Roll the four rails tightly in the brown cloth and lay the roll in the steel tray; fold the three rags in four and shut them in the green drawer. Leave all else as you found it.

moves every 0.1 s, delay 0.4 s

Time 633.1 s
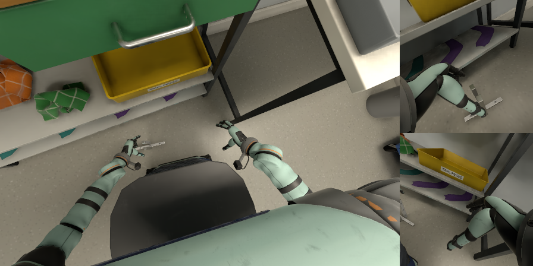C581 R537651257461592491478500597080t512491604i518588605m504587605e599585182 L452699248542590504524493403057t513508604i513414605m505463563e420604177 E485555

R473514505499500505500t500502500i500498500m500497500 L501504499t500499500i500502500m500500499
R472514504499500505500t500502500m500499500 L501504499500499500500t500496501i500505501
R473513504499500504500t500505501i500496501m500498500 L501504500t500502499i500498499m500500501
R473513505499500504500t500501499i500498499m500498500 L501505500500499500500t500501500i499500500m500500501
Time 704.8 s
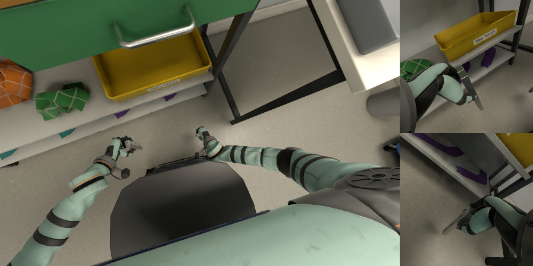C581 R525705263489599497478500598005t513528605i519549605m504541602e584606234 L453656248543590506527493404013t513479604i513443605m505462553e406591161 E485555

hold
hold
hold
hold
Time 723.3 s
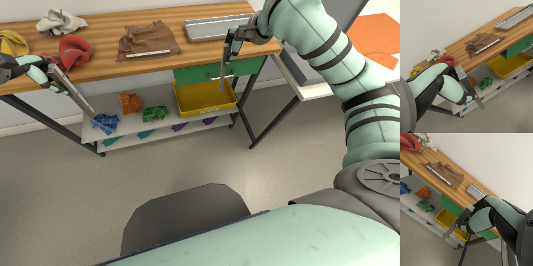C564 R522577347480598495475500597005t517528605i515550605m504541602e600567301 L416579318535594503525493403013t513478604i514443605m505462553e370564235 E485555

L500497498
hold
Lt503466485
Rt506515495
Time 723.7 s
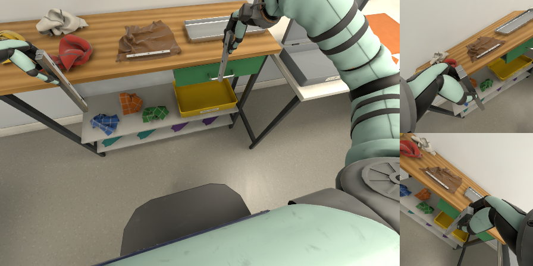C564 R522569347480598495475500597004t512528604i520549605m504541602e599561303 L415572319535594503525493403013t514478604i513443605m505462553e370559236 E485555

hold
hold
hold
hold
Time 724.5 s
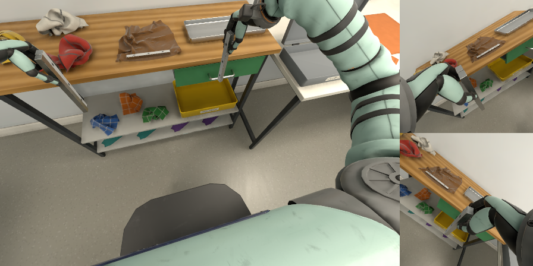C564 R522570347480598495475500597004t513528605i520549605m504541602e599561303 L415572319535594503525493403013t514478604i513443605m505462553e370559236 E485555

Rt506516494
hold
hold
hold
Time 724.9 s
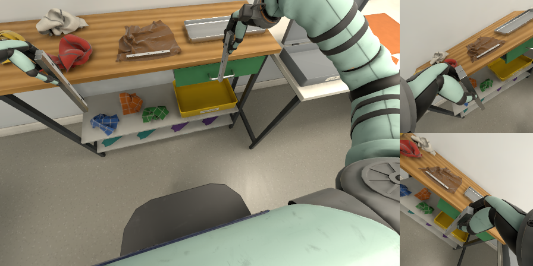C564 R522570347480598495475500597004t513528605i520549605m504541602e599561303 L415572319535594503525493403013t514478604i513443605m505462553e370559236 E485555

hold
hold
hold
hold
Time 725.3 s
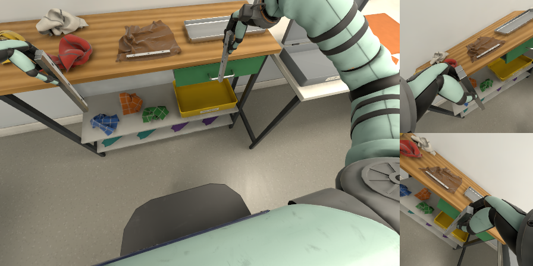C564 R522570347480598495475500597004t514528604i520549605m504541602e599561303 L415572319535594503525493403013t514478604i513443605m505462553e370559236 E485555

hold
hold
hold
hold
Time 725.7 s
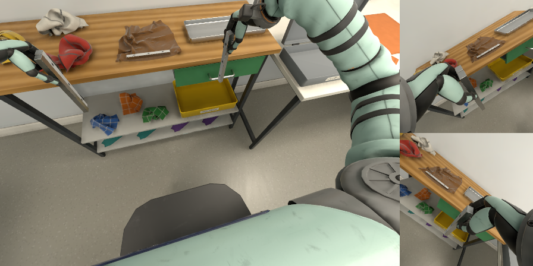C564 R522570347480598495475500597004t514528604i520549605m504541602e599561303 L415572319535594503525493403013t514478604i513443605m505462553e370559236 E485555

B501500500
B502499500
B504499500
B506499500
B507498500
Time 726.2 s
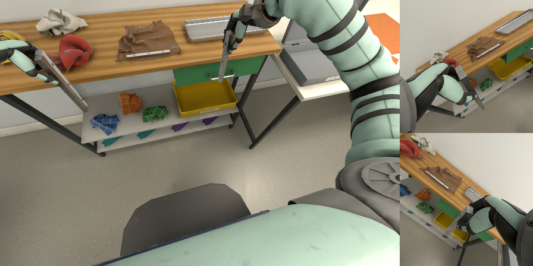C564 R522570347480598495475500597004t514528604i520549605m504541602e599561303 L415572319535594503525493403013t514478604i513443605m505462553e370559236 E485555

Lt503466484 B507497501
B508497501
Lt503466485 B509498500
B510498500
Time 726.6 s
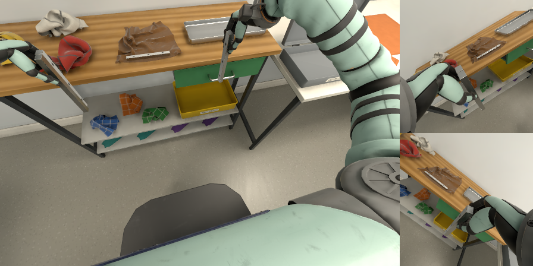C564 R522570347480598495475500597004t514528604i520549605m504541602e599561303 L415572319535594503525493403013t514478604i513443605m505462553e370560236 E485555

B510497500
B510497500
B509497500
Rt506516494 B509497500
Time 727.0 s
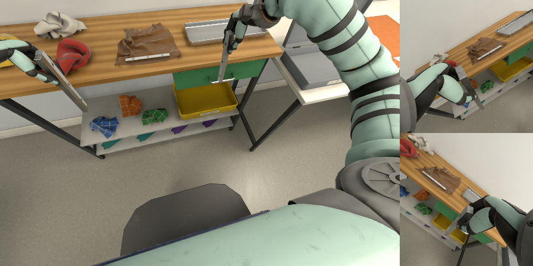C564 R522570347480598495475500597004t514528604i520549605m504541602e599561303 L415572319535594503525493403013t512478604i513443605m505462553e369560236 E485555

B508498500
B507498500
Lt505466485 B506498500
B505499501
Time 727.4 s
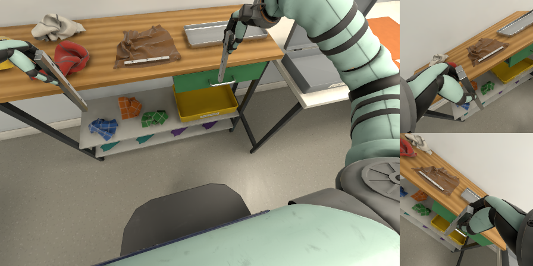C564 R522570347480598495475500597004t514528604i520549605m504541602e599561302 L415572318535594502525493403013t512478604i513443605m505462553e370559235 E485555

B504499501
hold
hold
B501500500
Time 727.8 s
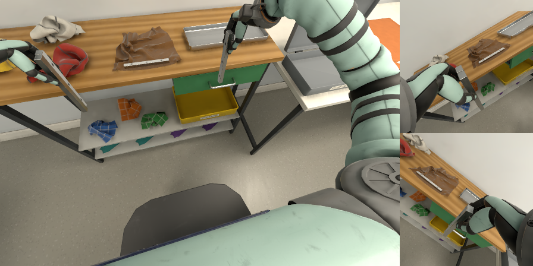C564 R522570347480598495475500597005t515528605i520550605m504541602e599561303 L415572318535594503525493403013t512478604i513443605m505462553e370559236 E485555

B503499500
B504499500
B505498500
B506498500
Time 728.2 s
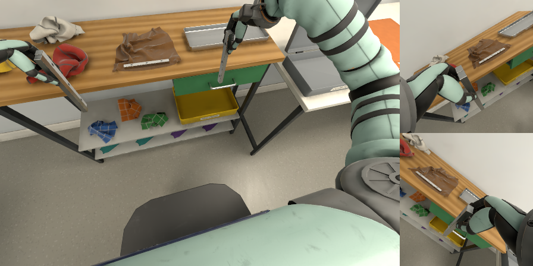C564 R522569347480598495475500597005t516528605i520550605m504541602e599561303 L415572318535594503525493403013t512478604i513443605m505462553e369559236 E485555

B508498500
B509498500
B509497500
B509497500
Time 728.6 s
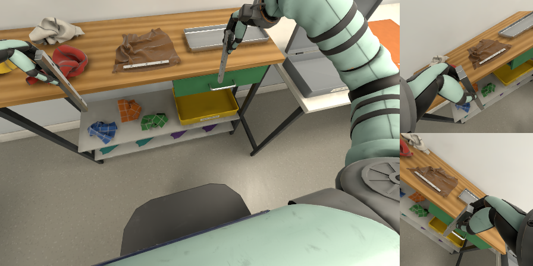C564 R522570347480598495475500597005t516528605i520550605m504541602e599561303 L415572319535594503525493403013t513478604i513443605m505462553e370560236 E485555

B510497500
B510497500
B509497500
B509498501
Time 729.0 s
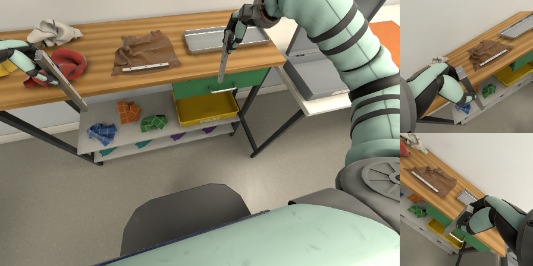C564 R522570347480598495475500597005t516528605i520550605m504541602e599561303 L415572319535594503525493403013t513478604i513443605m505462553e370560236 E485555

B508498501
B507498500
B505498500
B504499500
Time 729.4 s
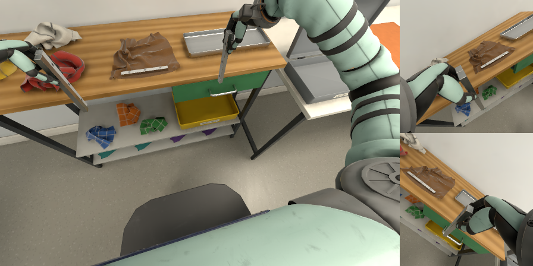C564 R522570347480598495475500597005t516528605i520550605m504541602e599561303 L415572318535594503525493403013t513478604i513443605m505462553e369559236 E485555

hold
B501499500
B501499500
B502500500
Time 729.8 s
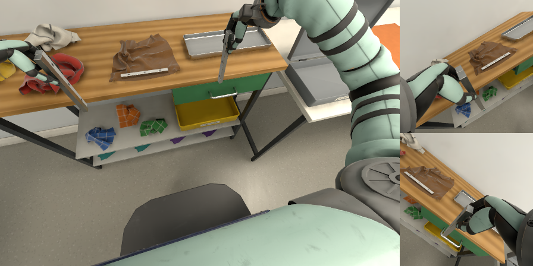C564 R522570347480598495475500597005t516528605i520550605m504541602e599561302 L415572318535594502525493403013t513478604i513443605m505462553e370559236 E485555

B503499500
B505498500
B506498500
B507498500
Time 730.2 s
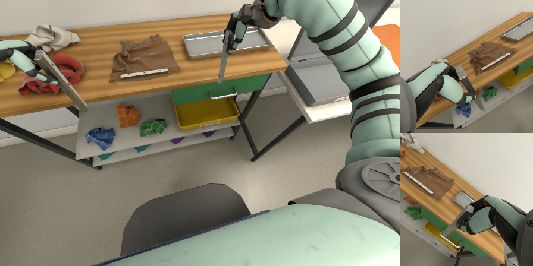C564 R522570347480598495475500597005t516528605i520550605m504541602e599561303 L415572319535594503525493403013t513478604i513443605m505462553e369559236 E485555

B508498500
B509498500
B510497501
B510497501
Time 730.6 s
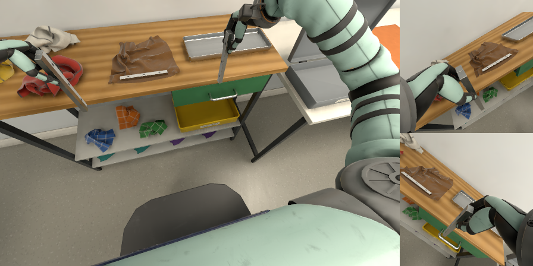C564 R522570347480598495475500597005t516528605i520550605m504541602e599561303 L415572319535594503525493403013t513478604i513443605m505462553e370560236 E485555

B510497500
B509497500
B509498500
B508498500
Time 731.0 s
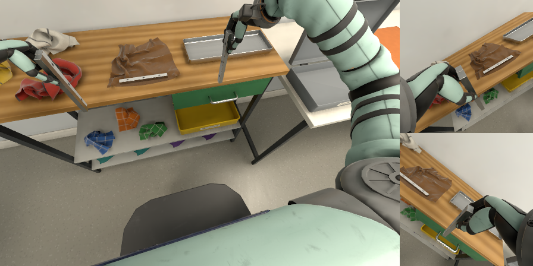C564 R522570347480598495475500597005t516528605i520550605m504541602e599561303 L415572319535594503525493403013t513478604i513443605m505462553e370560236 E485555

B507498500
Rt503516494 B506498500
B505498500
B504499500
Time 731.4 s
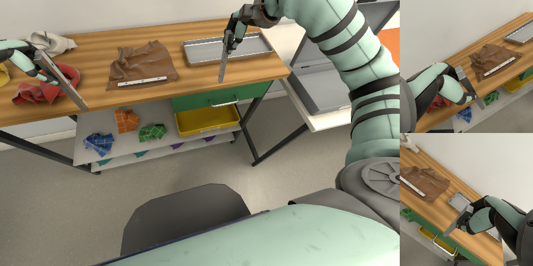C564 R522570347480598495475500597005t516528605i520550605m504541602e599561303 L415572318535594503525493403013t513478604i513443605m505462553e369559236 E485555

Lt505466485
hold
B501499500
B503499500
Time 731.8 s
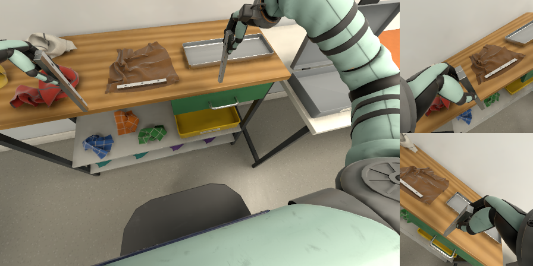C564 R522570347480598495475500597004t515528605i520550605m504541602e599561303 L415572318535594503525493403013t513478604i513443605m505462553e369559236 E485555

B504499500
B505498500
B507498501
B508498501
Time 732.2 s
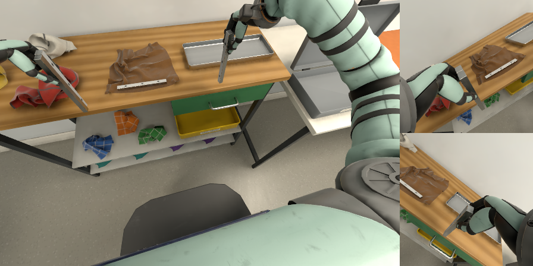C563 R522569347480598495475500597004t515528604i520550605m504541602e600561303 L415572319535594503525493403013t513478604i513443605m505462553e370560236 E485555

B509498500
B509497500
B509497500
B510497500
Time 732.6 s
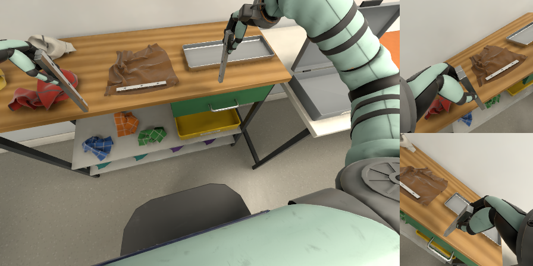C564 R522570347480598495475500597004t515528604i520550605m504541602e599561303 L415572319535594503525493403013t513478604i513443605m505462553e369560236 E485555

B510497500
B509497500
B508498500
B508498501
